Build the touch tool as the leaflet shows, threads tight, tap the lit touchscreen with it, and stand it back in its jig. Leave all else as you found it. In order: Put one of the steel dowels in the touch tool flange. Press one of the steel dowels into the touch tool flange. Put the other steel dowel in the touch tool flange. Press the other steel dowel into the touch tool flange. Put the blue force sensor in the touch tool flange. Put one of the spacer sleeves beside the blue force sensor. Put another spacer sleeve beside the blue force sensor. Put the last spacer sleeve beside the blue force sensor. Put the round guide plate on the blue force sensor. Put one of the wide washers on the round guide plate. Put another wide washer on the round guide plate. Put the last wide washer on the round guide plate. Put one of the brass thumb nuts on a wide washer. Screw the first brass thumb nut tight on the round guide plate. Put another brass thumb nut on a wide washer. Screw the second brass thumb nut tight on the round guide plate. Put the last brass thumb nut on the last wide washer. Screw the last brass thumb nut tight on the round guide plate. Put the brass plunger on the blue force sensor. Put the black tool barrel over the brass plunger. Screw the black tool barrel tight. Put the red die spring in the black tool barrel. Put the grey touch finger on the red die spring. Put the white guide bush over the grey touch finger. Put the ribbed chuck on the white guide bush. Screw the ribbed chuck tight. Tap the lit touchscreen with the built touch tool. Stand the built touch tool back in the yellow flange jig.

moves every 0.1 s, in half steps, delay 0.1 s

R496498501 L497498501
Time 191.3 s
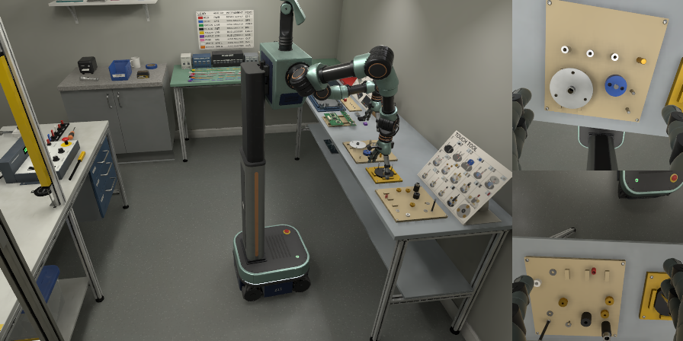C532 R643728617500600500479500598126t500425646i512574647m488574647e613598597 L668729738500600500521500402126t500575645i512426647m488426647e588678739

hold
R496496499
R496494494
R495494490
R494492485498500499500
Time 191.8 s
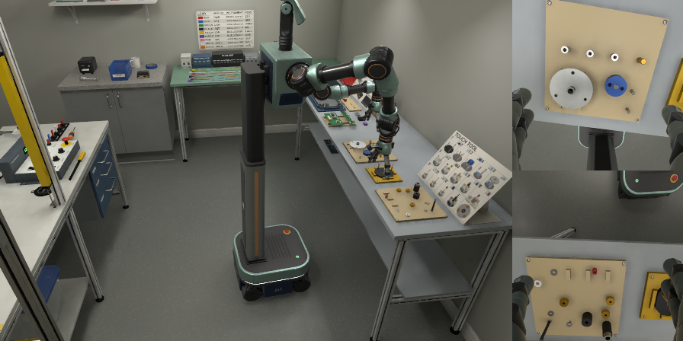C532 R643728616500600500479500598126t500425646i512574647m488574647e612598595 L668729738500600500521500402126t500575645i512426647m488426647e588678739

R496492482497500501500
R495490477
R495490473
R494490468498498499500
R493490466
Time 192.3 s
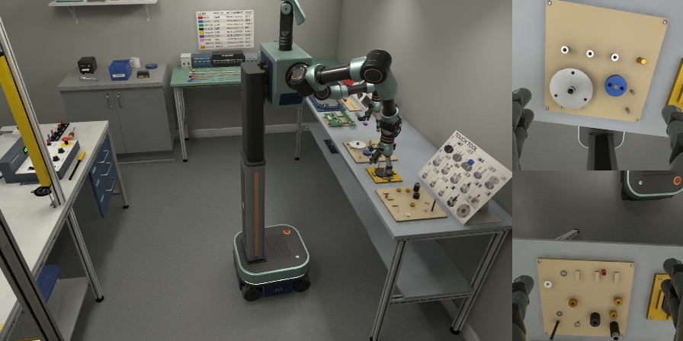C532 R642726610499600499479501598126t500425646i512574647m488574647e607600587 L668729738500600500521500402126t500575645i512426647m488426647e588678739

R493490464498498499500
R492490463498498499500
R490492463496498499500
R488494462
R487496459498498499500
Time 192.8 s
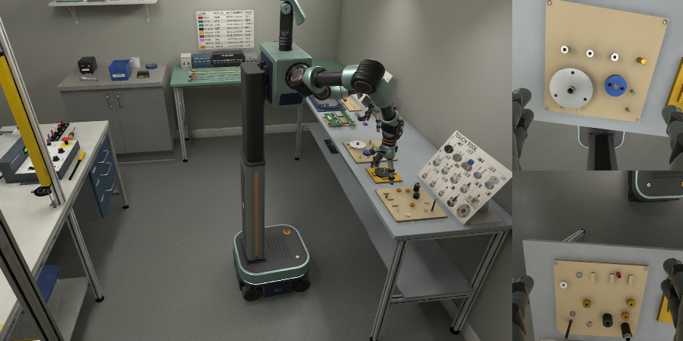C532 R641725599500600498477502597126t500425646i512574647m488574647e595606574 L668729738500600500521500402126t500575645i512426647m488426647e588678739

R486500461498496499500
R483504463
R482506466497498501500
R481508470497498501500
R480512472 L497498503
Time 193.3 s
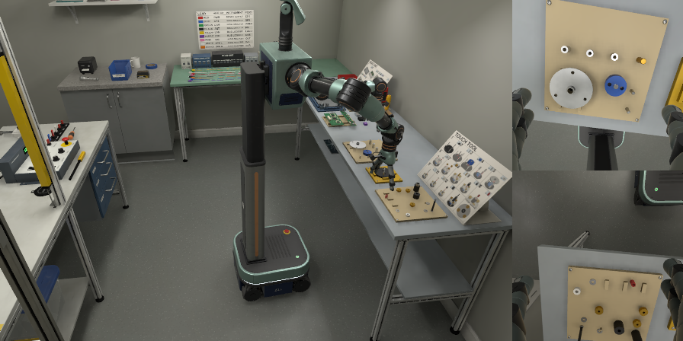C532 R638726590500600497475503597126t500425646i512574647m488574647e582620562 L668729738500600500521500402126t500575645i512426647m488426647e588678739

R478516478497498501500
R478520484497496501500e457570485
R481522489498496499500e456580491
R484524497e455592495
R489524502499496497500e461594503
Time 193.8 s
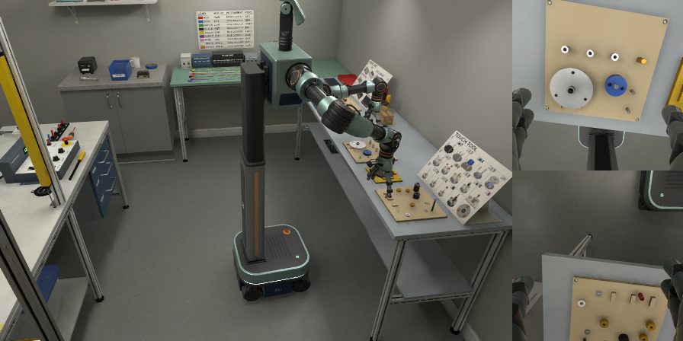C532 R634733586499600496472504596126t500425646i512574647m488574647e569639558 L668729738500600500521500402126t500575645i512426647m488426647e588678739

R495526509
R499524515499496496500
R502526524499496496500
R505524529
R507524536501496498500
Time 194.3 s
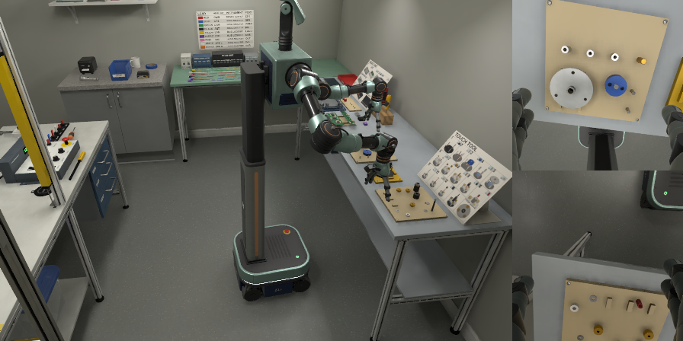C532 R635740590502600496469505595126t500425646i512574647m488574647e562663564 L668729739500600500521500402126t500575645i512426647m488426647e588678739

R510520539
R510520544501498498500
R509516548501498498500
R508512549
R510510552500498500500
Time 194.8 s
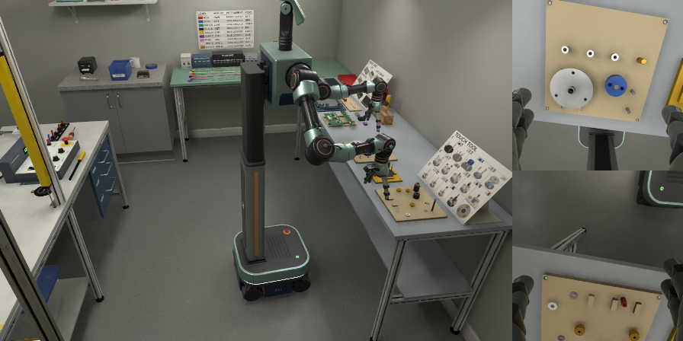C532 R638745601503600497467504594126t500425646i512574647m488574647e561683577 L668729739500600500521500402126t500575645i512426647m488426647e588678739

R510506552502496501500
R510504552
R508502549502498501500
R507500547501498503500
R508496545
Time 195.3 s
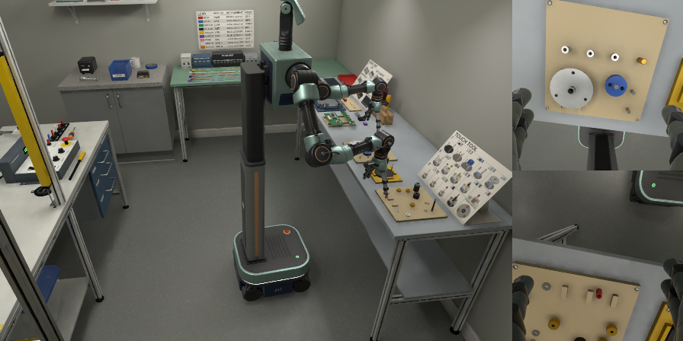C532 R641747615501600498464502593126t500425646i512574647m488574647e564695592 L668729739500600500521500402126t500575645i512426647m488426647e588678739

R507496541502498501500
R504496537502498501500
R502494530
R501494528502498501500
R501494522
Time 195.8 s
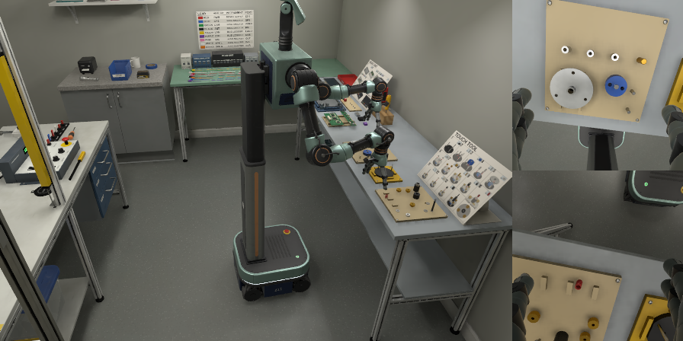C532 R642746623500600500463500593126t500425646i512574647m488574647e566700601 L668729739500600500521500402126t500575645i512426647m488426647e588678739

R499496515
R499496508
hold
R497498501
hold
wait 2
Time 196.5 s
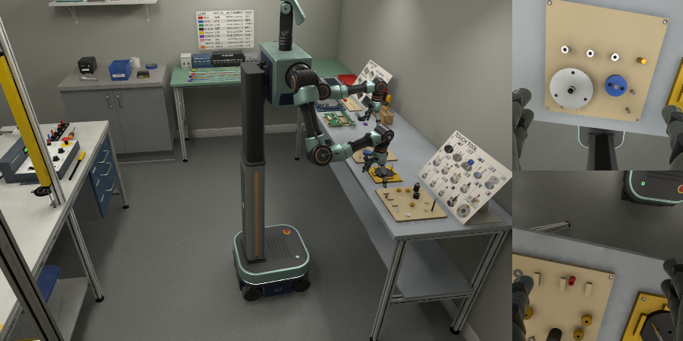C532 R643746625500600500463500593126t500425646i512574647m488574647e567701603 L668729738500600500521500402126t500575645i512426647m488426647e588678739

hold
R497496503
R495494502
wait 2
Rt500501500i500499500m500499500 L495498502
Rt500509500i500491500m500491500 L489498513
Rt500512500i500488500m500488500 L479500529
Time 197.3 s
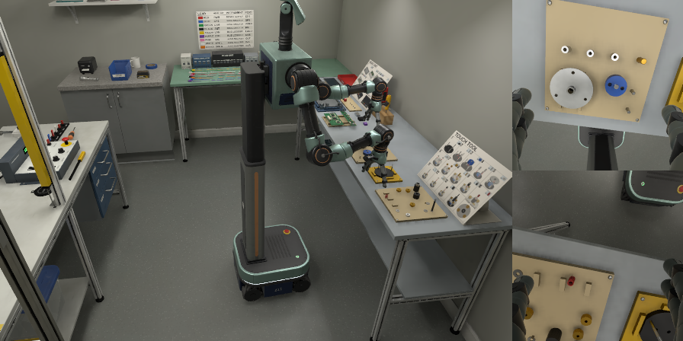C532 R642745625500600500463500593126t500426646i512573647m488573647e567701603 L668729739500600500521500402126t500575645i512426647m488426647e588678739

Rt500511500i500489500m500489500 L461502557
Rt500508499i500490499m500490499 L443502580
Rt500507500i500489500m500489500 L429504602
Rt500506500i500489500m500489500 L422504610
Rt500506500i500488500m500488500 L410506608500500500500
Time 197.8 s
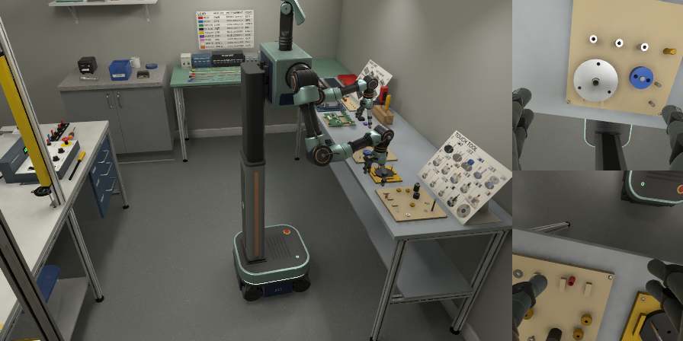C532 R642745625500600500463500593096t500441646i512554647m488554647e567701603 L655730757500600500521500402126t500575645i512426647m488426647e577691749

Rt500507500i500489500m500489500 L398504594501500498500
Rt500508500i500489500m500489500 L384506568503500492500
Rt500508500i500488500m500488500 L377504542503500484500
Rt500509500i500488500m500488500 L369504518503500484500
Rt500509500i500488500m500488500 L361504503502500488500
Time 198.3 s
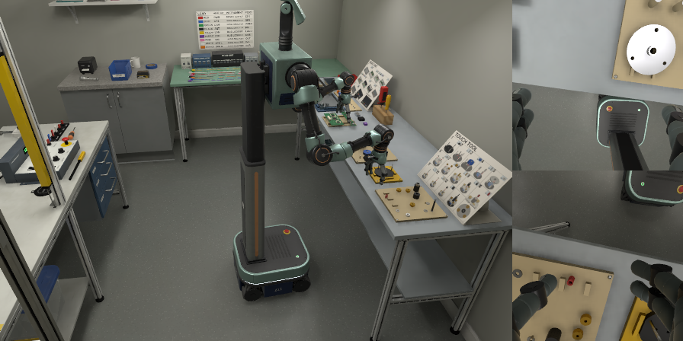C532 R642745625500600500463500593066t500453646i512536647m488536647e567701603 L624731775510600502521500402126t500575645i512426647m488426647e547706760

Rt500509500i500488500m500488500 L358506493500500494500
Rt500510500i500488500m500488500 L362506490499500497500
Rt500512500i500489500m500489500 L360506490497500503500
Rt500512500i500494500m500494500 L362506490497500509500
Rt500513500i500496500m500496500 L363512491497500516500
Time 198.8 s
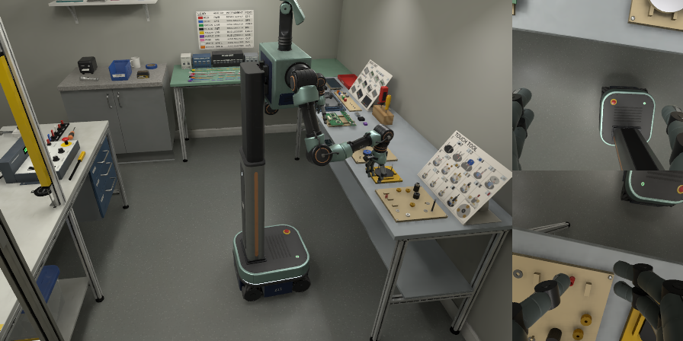C532 R642745625500600500463500593037t500467646i512521647m488521647e567701603 L592733773512599501520499402126t500575645i512426647m488426647e509706770

Rt500508499i500498499m500498499 L363520491497500522500
Rt500511497i500490497m500490497 L369530488497500528500
Rt500505500i500499500m500499500 L369540487497502533500
Rt500509497i500494498m500494498 L376552487496504537500
Rt500499501i500504501m500504501 L377560487494506542500
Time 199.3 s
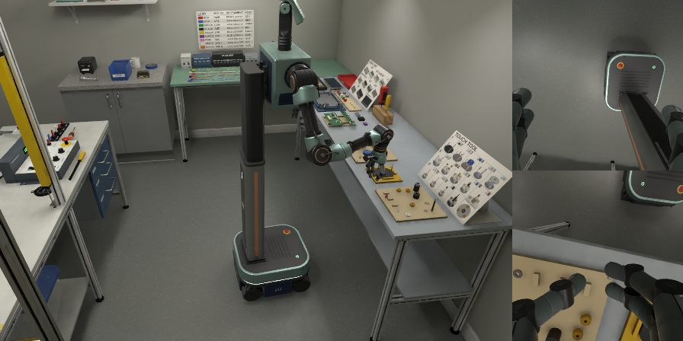C532 R642745625500600500463500593017t500481645i512515646m488515646e567701604 L557740770490599499519501402126t500575645i512426647m488426647e484693778

Rt500499501 L384566485493506544500
L387570484493508544500
L384576485495508545500
L384576485495506545500
L386574486496506543500
